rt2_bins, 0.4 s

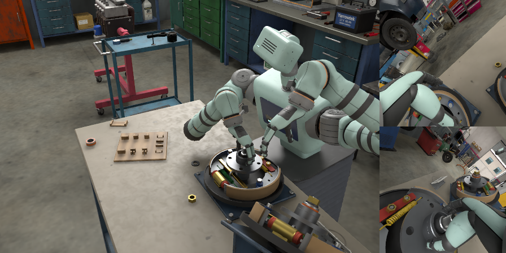R 388 93 123, -1 1 -100, 11 99 1, 48, tips 12 8 105, 20 69 105, 5 68 105. L 445 281 298, 0 0 -100, -100 0 0, 81, tips 13 10 103, 18 -89 104, 3 -90 105. Base. Camera 1031 804 814, -45 -73 -51, -84 54 -3

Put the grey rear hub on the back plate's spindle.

0 128 128 124 128 128 128 151 128 128 128 128 128 128 128 128 128 128 128 128 128 128 128 0 128 128 128 128 128 128 128 128 128 128 128 128
